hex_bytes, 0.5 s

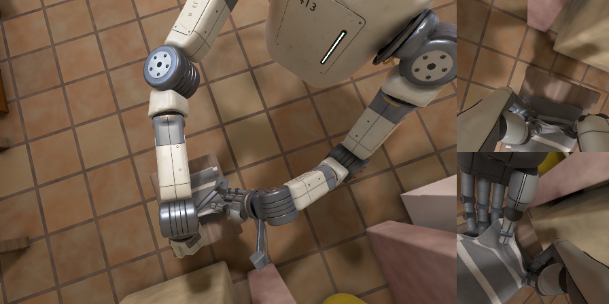R -121 622 -81, -50 85 17, 48 44 -76, 0, tips 15 42 125, 22 53 126, 2 47 126, -13 47 121, -28 49 110. L -35 625 -43, -86 50 11, -47 -86 21, 0, tips 15 -39 125, 21 -51 126, 4 -48 126, -12 -47 121, -27 -49 110. Camera 977, -1 99 16, 100 1 0

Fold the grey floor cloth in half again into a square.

8118BF8768867F17E4FFF80080080080080080080080080080080080080080080085D7498197D07BD6C4FFF800800800800800800800800800800800800800800800
